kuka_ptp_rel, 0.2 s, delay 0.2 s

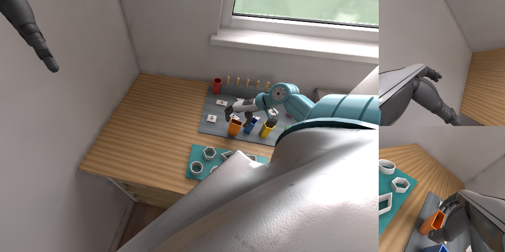R joints -32 38 34 106 72 -61 -42, 282 -479 100, 0 0 -100, 93 37 0, 58, tips 15 10 124, 21 84 126, 4 83 125. L joints 104 5 -70 88 63 -105 74, 472 -27 499, 0 0 -100, -100 0 0, 96, tips 15 12 123, 21 -106 124, 4 -106 125. Torso joints 473. Base. Head -40 54. Camera 81 -47 661, 45 -38 -81, -64 -77 0

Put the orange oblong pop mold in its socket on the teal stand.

R: PTP_REL {A1 0.10, A2 -0.01, A3 -0.12, A4 -0.18, A5 0.00, A6 0.08, A7 -0.11}
R: GRIP(31.6)
R: SET_thumb({thumb_x 0.1, thumb_y 1.7, thumb_z 0.0})
R: SET_index({index_x 0.0, index_y -1.2, index_z 0.1})
L: PTP_REL {A1 0.00, A2 -0.03, A3 -0.01, A4 -0.06, A5 -0.01, A6 0.02, A7 -0.02}
